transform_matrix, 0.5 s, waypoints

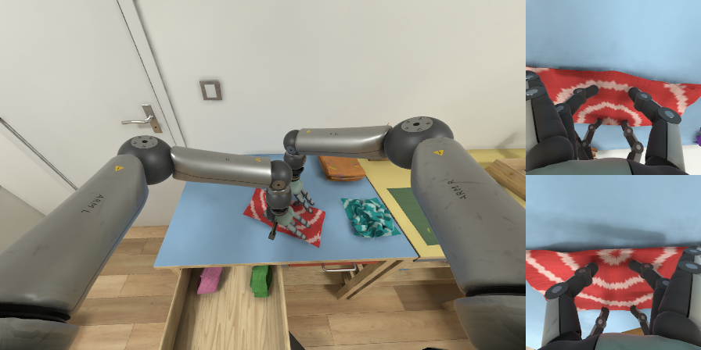R 611 -126 805, 0 0 -100, -43 -90 0, 44, tips 0 -32 145, 23 99 132, 0 30 147, -23 102 130. L 504 -79 806, 22 -10 -97, 43 90 0, 44, tips 0 32 145, 23 -101 130, 0 -30 147, -23 -103 129. Base. Camera 138 -3 1411, 72 -2 -69, -3 -100 0
right matrix: 0.901 -0.434 -0.003 0.611 -0.434 -0.901 -0.002 -0.126 -0.002 0.003 -1.000 0.805; gripper: 0.044; thumb: 0.000 -0.032 0.145; index: 0.023 0.099 0.132; middle: 0.000 0.030 0.147; ring: -0.023 0.102 0.130
left matrix: -0.878 0.427 0.216 0.504 0.415 0.904 -0.102 -0.079 -0.239 0.000 -0.971 0.806; gripper: 0.044; thumb: 0.000 0.032 0.145; index: 0.023 -0.101 0.130; middle: 0.000 -0.030 0.147; ring: -0.023 -0.103 0.129
base: 0.000 0.000 0.000

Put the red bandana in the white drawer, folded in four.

right matrix: 0.904 -0.427 -0.003 0.611 -0.427 -0.904 -0.001 -0.124 -0.003 0.002 -1.000 0.799; thumb: 0.000 -0.033 0.145; index: 0.023 0.103 0.128; ring: -0.023 0.103 0.129
left matrix: -0.878 0.427 0.217 0.505 0.414 0.904 -0.104 -0.079 -0.241 -0.001 -0.971 0.801; index: 0.023 -0.103 0.129
base: 0.000 0.000 0.001
